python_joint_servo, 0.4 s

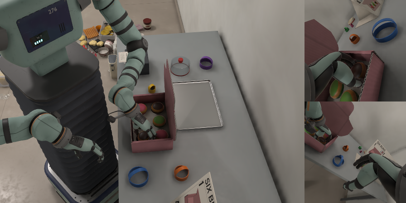R joints 53 65 -69 120 58 -53 57, 436 -149 1011, 6 5 -100, 80 60 7, 55, tips 13 5 105, 18 73 106, 3 73 106. L joints 25 22 -52 98 28 -102 108, 423 98 860, 0 0 -100, -96 -29 0, 43, tips 13 -11 105, 18 -67 105, 3 -67 105. Torso joints 377. Base. Camera 969 -377 1880, -48 46 -75, 71 71 -2
right.servo_j([0.933, 1.130, -1.202, 2.090, 1.017, -0.917, 0.990])
right.gripper.move(0.055)
right.move_thumb(0.013, 0.005, 0.105)
right.move_index(0.018, 0.073, 0.106)
right.move_middle(0.003, 0.073, 0.106)
left.servo_j([0.434, 0.377, -0.907, 1.712, 0.487, -1.781, 1.876])
left.gripper.move(0.043)
left.move_thumb(0.013, -0.011, 0.105)
left.move_index(0.018, -0.067, 0.105)
left.move_middle(0.003, -0.067, 0.105)
torso.move(0.377)
base.move(0.000, 0.000, 0.000)

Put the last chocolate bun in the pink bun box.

right.move_middle(0.004, 0.073, 0.106)
left.servo_j([0.433, 0.378, -0.910, 1.705, 0.481, -1.769, 1.876])
left.gripper.move(0.047)
left.move_thumb(0.013, -0.009, 0.105)
left.move_index(0.018, -0.069, 0.105)
left.move_middle(0.003, -0.069, 0.105)
